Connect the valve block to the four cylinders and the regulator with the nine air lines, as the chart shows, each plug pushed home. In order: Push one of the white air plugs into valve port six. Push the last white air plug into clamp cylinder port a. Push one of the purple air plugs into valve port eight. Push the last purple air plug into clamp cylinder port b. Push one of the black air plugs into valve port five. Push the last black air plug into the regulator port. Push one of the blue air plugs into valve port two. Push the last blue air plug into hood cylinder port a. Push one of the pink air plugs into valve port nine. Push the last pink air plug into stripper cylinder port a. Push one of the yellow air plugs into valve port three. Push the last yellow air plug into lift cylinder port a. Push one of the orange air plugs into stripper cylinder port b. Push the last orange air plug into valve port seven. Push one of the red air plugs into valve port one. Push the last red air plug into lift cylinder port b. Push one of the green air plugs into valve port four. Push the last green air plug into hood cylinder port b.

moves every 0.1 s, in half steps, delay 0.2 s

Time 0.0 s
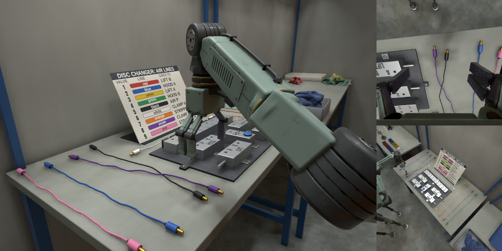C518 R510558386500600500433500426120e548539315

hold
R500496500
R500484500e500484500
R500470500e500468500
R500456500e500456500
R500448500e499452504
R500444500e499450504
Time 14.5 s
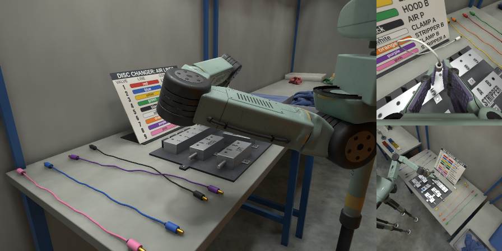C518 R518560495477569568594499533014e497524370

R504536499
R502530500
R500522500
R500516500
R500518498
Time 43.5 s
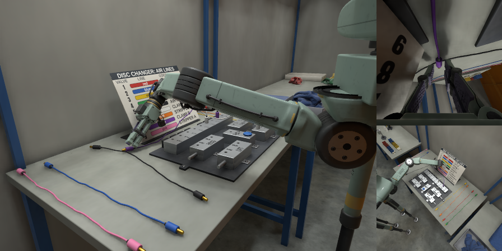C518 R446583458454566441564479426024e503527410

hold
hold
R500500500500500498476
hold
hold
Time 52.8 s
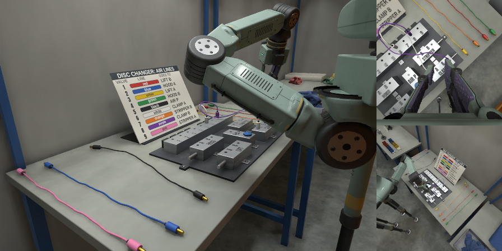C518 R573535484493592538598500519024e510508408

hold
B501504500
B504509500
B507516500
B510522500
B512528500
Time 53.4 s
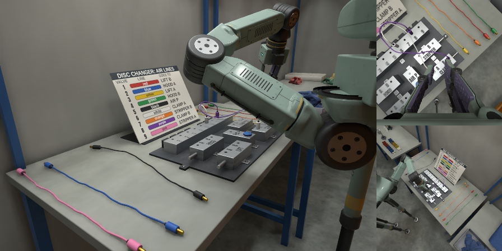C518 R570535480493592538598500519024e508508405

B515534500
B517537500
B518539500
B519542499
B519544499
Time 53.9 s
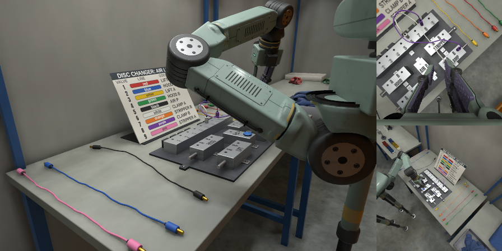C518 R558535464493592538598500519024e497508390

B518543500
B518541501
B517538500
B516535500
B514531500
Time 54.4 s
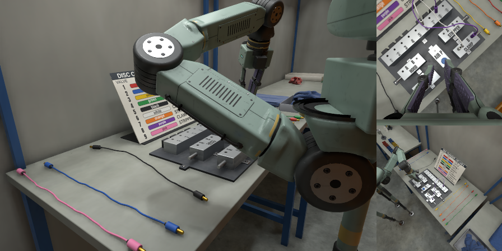C518 R545535446493592538598500519024e482508370

B512526500
B509520500
B506514500
B503507500
hold
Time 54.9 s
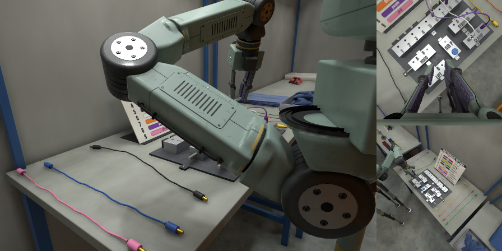C518 R537535435493592538598500519024e474508359

hold
hold
hold
R497500497
R485496483494498499500
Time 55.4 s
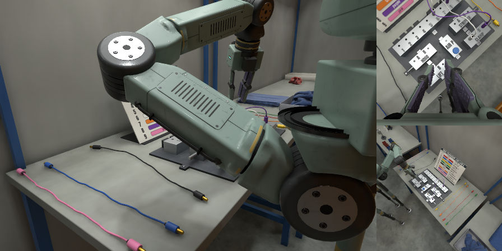C518 R537535435493592538598500519024e474508359

R471492461486496497500
R454486439478492495500
R441486422471488492500
R434498408462482486500e474518448
R429512401457474479500e469532442
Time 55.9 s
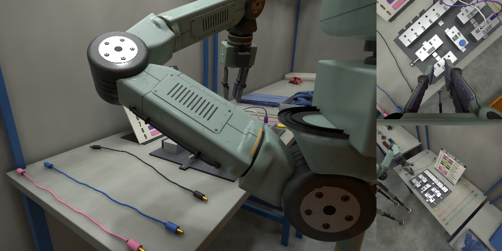C518 R528533423495597524597499524024e471509351

R431528400455468470500e469534424
R435542402455464464500e476526403
R440556406458464458500e480532393
R445566413460468455500e484540392
R451578422465476454500e488548401
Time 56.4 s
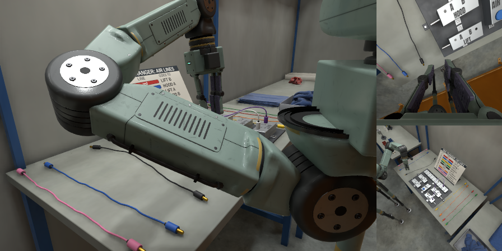C518 R511541398521597489585488551024e463517329

R459586434471486455500e497534416
R468586448478494459500e499534438
R474582460483500464500e498532461
R481568472489502473500e498524481
R487556477490502478500e496526489
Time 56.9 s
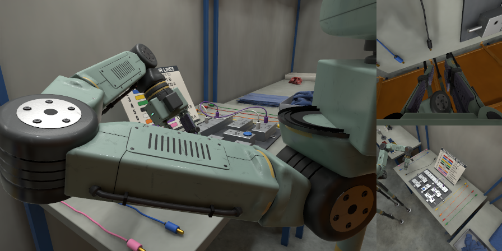C518 R501562382557577472570472565024e462527310

R489542483493502484500e497520495
R492530488496502489500e499510496
R495516493e502492498
R497506497e504482501
R498502500500502500500e503484503
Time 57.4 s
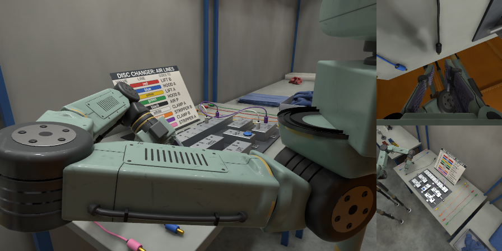C518 R499572378567566467567466566024e461531308

Re502492502
hold
hold
hold
R507520508
R514540513500500502500
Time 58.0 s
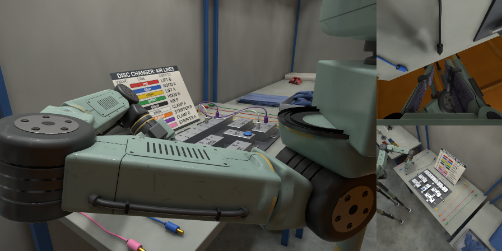C518 R498572378567566466567465565024e462529308

R515550515
R513548515
R510536510
R507524508500500500500
hold
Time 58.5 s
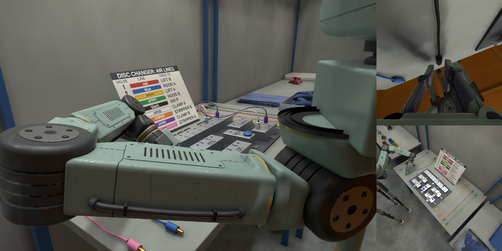C518 R501583381566567466568466566024e460534312

hold
R500504500500500500476
hold
R500504500502500500500
hold
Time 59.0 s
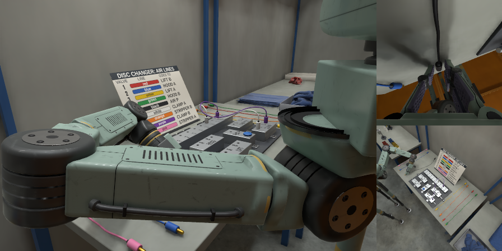C518 R502585382566566465568467566016e459535313

hold
hold
hold
hold
hold
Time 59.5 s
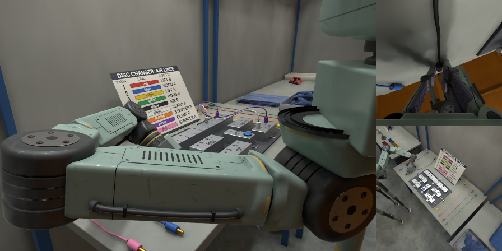C518 R502585382566566466568466565015e459535313

hold
R497482495502498502500
R493460492503498505500
R496448489505500505500
R504446491
R514448493502502500500
R522448492
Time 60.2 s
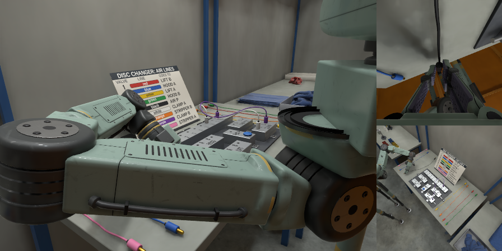C518 R501575380564570468568466565015e461529309

R528446492500504500500
R534440495500506500500
R541428500502506502500
R547418510503506505500
R545416538508502512500e512450539
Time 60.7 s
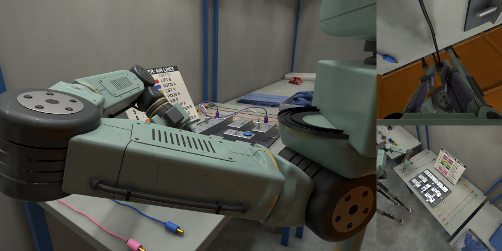C518 R510558379561571467572467561015e464520309

R538424569514500519500e505464564
R528438600522496529500e498480587
R518454618527494534500e497492600
R511468631531492537500e507486604
R504478634533492538500e516484599
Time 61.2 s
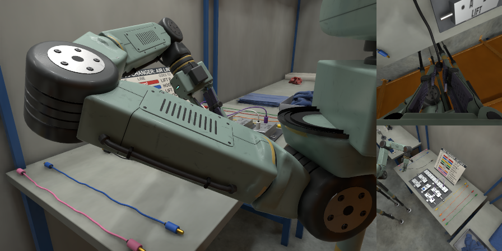C518 R518542398546586478577474558015e465512327

R499482639534492540500e522482597
R498486636534494540500e523492595
R495488640536496540500e527496594
R495488642538496541500e532498591
R495488642538496541500e536498583
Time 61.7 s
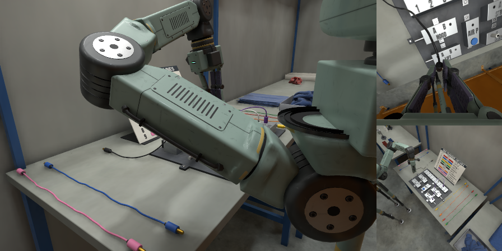C518 R518537436511599510582485555015e471508353

R495490640538498541500e538502582
R493500638539500539500e532520578
R490512633541502539500e526532569
R486534622541504537500e512550558
R484554603538506533500e498556538
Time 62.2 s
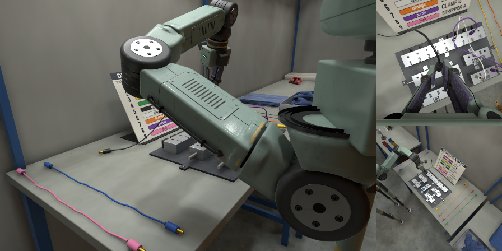C518 R517536471479588541585496553015e481511374

R482576574532506523500
R480584545525506516500
R483576523518504510500
R486568516513504507500
R490550510507502506500
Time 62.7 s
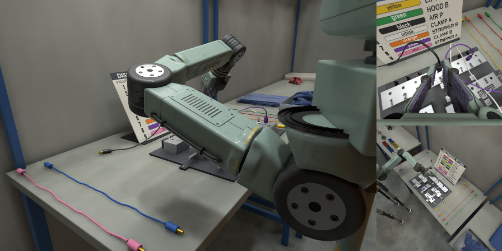C518 R514554486468572561587498548015e478523379

R492530507505502503500
R497514503
hold
hold
hold
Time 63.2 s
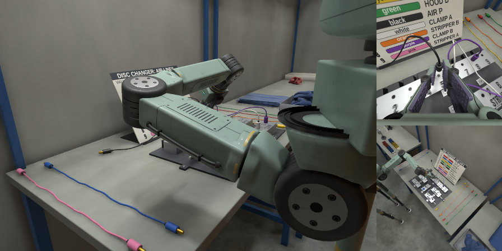C518 R513560487467570564588498547015e476527378

hold
R501512496
R502524492
R502536492
R501538496
R500532500
R500522502
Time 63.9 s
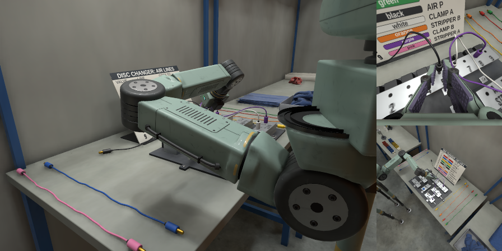C518 R513567486467570564588498547015e475530378

R500516500
R500518500
R500522500
R500526500496500499500
R498522500487500495500
